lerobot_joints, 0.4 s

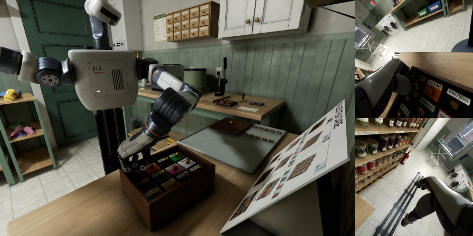R joints 146 65 -117 115 -97 114 -79, 444 -392 355, 0 0 -100, 42 -91 0, 96, tips 15 -12 123, 21 106 124, 4 106 125, -13 107 122, -28 104 102. L joints 70 10 -64 61 98 -88 -71, 563 -29 81, -2 -1 -100, 47 88 -1, 1, tips 15 -34 125, 16 -58 126, 6 -44 67, -9 -41 60, -21 -40 54. Torso joints 661. Base. Camera 970 -127 376, -82 48 -32, 51 86 -1
{"right_j1.pos": 145.9, "right_j2.pos": 64.6, "right_j3.pos": -117.3, "right_j4.pos": 115.3, "right_j5.pos": -96.6, "right_j6.pos": 114.1, "right_j7.pos": -78.5, "right_grip.pos": 100, "right_thumb_x.pos": 14.9, "right_thumb_y.pos": -12.0, "right_thumb_z.pos": 123.1, "right_index_x.pos": 21.1, "right_index_y.pos": 105.7, "right_index_z.pos": 124.2, "right_middle_x.pos": 4.0, "right_middle_y.pos": 106.3, "right_middle_z.pos": 125.3, "right_ring_x.pos": -12.5, "right_ring_y.pos": 106.7, "right_ring_z.pos": 121.6, "right_little_x.pos": -28.1, "right_little_y.pos": 104.4, "right_little_z.pos": 102.2, "left_j1.pos": 70.0, "left_j2.pos": 10.1, "left_j3.pos": -63.9, "left_j4.pos": 61.2, "left_j5.pos": 98.1, "left_j6.pos": -88.0, "left_j7.pos": -71.2, "left_grip.pos": 1, "left_thumb_x.pos": 15.2, "left_thumb_y.pos": -34.5, "left_thumb_z.pos": 124.6, "left_index_x.pos": 16.0, "left_index_y.pos": -58.0, "left_index_z.pos": 125.8, "left_middle_x.pos": 6.5, "left_middle_y.pos": -43.8, "left_middle_z.pos": 66.9, "left_ring_x.pos": -9.4, "left_ring_y.pos": -41.0, "left_ring_z.pos": 59.7, "left_little_x.pos": -21.3, "left_little_y.pos": -40.3, "left_little_z.pos": 54.2, "t1.pos": 661.1, "forward.pos": 0.0, "left.pos": 0.0, "turn_left.pos": 0.0}

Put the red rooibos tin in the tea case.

{"right_j1.pos": 145.9, "right_j2.pos": 64.6, "right_j3.pos": -117.3, "right_j4.pos": 115.3, "right_j5.pos": -96.6, "right_j6.pos": 114.2, "right_j7.pos": -78.5, "right_grip.pos": 100, "right_thumb_x.pos": 14.9, "right_thumb_y.pos": -12.0, "right_thumb_z.pos": 123.1, "right_index_x.pos": 21.1, "right_index_y.pos": 105.6, "right_index_z.pos": 124.2, "right_middle_x.pos": 3.9, "right_middle_y.pos": 106.3, "right_middle_z.pos": 125.3, "right_ring_x.pos": -12.6, "right_ring_y.pos": 106.7, "right_ring_z.pos": 121.6, "right_little_x.pos": -28.1, "right_little_y.pos": 104.3, "right_little_z.pos": 102.2, "left_j1.pos": 70.1, "left_j2.pos": 10.1, "left_j3.pos": -63.9, "left_j4.pos": 61.3, "left_j5.pos": 98.1, "left_j6.pos": -88.0, "left_j7.pos": -71.2, "left_grip.pos": 8, "left_thumb_x.pos": 15.0, "left_thumb_y.pos": -29.8, "left_thumb_z.pos": 124.7, "left_index_x.pos": 15.7, "left_index_y.pos": -62.5, "left_index_z.pos": 125.9, "left_middle_x.pos": 6.4, "left_middle_y.pos": -43.7, "left_middle_z.pos": 66.7, "left_ring_x.pos": -9.5, "left_ring_y.pos": -41.1, "left_ring_z.pos": 59.6, "left_little_x.pos": -21.0, "left_little_y.pos": -39.7, "left_little_z.pos": 54.8, "t1.pos": 661.1, "forward.pos": 0.0, "left.pos": -0.1, "turn_left.pos": 0.0}
